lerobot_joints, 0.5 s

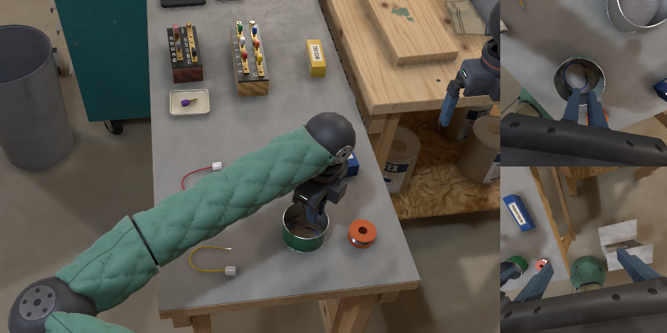R joints 83 34 -61 102 89 -115 67, 760 -114 231, 0 0 -100, 0 -100 0, 110. L joints 81 49 -77 116 87 -98 112, 691 187 73, 0 0 -100, 71 -71 0, 14. Torso joints 582. Camera 78 413 970, 64 -10 -77, -14 -99 2
{"right_j1.pos": 83.0, "right_j2.pos": 33.6, "right_j3.pos": -61.1, "right_j4.pos": 102.2, "right_j5.pos": 88.8, "right_j6.pos": -115.5, "right_j7.pos": 66.7, "right_grip.pos": 100, "left_j1.pos": 80.9, "left_j2.pos": 48.7, "left_j3.pos": -76.9, "left_j4.pos": 116.3, "left_j5.pos": 86.8, "left_j6.pos": -98.2, "left_j7.pos": 111.5, "left_grip.pos": 13, "t1.pos": 581.5}

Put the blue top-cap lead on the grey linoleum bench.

{"right_j1.pos": 83.0, "right_j2.pos": 33.6, "right_j3.pos": -61.2, "right_j4.pos": 102.2, "right_j5.pos": 88.8, "right_j6.pos": -115.5, "right_j7.pos": 66.7, "right_grip.pos": 100, "left_j1.pos": 78.9, "left_j2.pos": 48.7, "left_j3.pos": -77.7, "left_j4.pos": 116.2, "left_j5.pos": 84.6, "left_j6.pos": -96.6, "left_j7.pos": 111.2, "left_grip.pos": 13, "t1.pos": 581.6}
